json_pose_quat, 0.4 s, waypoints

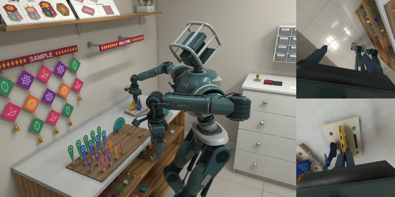R 313 -642 855, 0 0 -100, 60 -80 0, 6. L 362 408 1081, 0 0 -100, 0 -100 0, 110. Base. Camera 534 1223 1632, -16 -91 -37, -98 19 -3
{"right": {"position": [0.313, -0.642, 0.855], "rotation": [0.001, 0.949, 0.316, 0.000], "gripper": 0.006}, "left": {"position": [0.362, 0.408, 1.081], "rotation": [0.000, 1.000, 0.000, 0.000], "gripper": 0.110}, "base": [0.000, 0.000, 0.000]}

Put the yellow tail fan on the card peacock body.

{"right": {"position": [0.312, -0.642, 0.844], "gripper": 0.000}}
